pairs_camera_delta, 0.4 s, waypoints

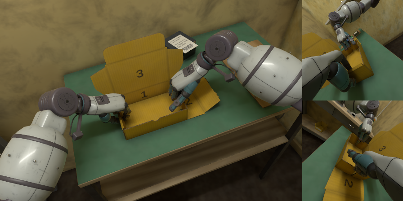R 127 -10 874, 11 54 84, -98 18 2, 0, tips 84 118 98, 33 62 90, 7 62 95. L -110 65 834, 16 46 87, -85 51 -11, 0, tips 19 -44 152, 25 -71 154, 9 -57 77. Base. Camera 710, -10 -63 -77

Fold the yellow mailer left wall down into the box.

R: position x=+2 y=+7 z=+10 rotation rx=-0.2 ry=+0.7 rz=-0.7 thumb thumb_x=+0 thumb_y=+0 thumb_z=+0 index index_x=-1 index_y=+0 index_z=+2 middle middle_x=+0 middle_y=+0 middle_z=+2 | L: position x=+4 y=+16 z=+21 rotation rx=-0.7 ry=+0.4 rz=+0.1 grip=+2 thumb thumb_x=+1 thumb_y=+2 thumb_z=+0 index index_x=+1 index_y=-5 index_z=+1 middle middle_x=+0 middle_y=+1 middle_z=+2 | base forward=+0 left=+0 turn_left=+0.0
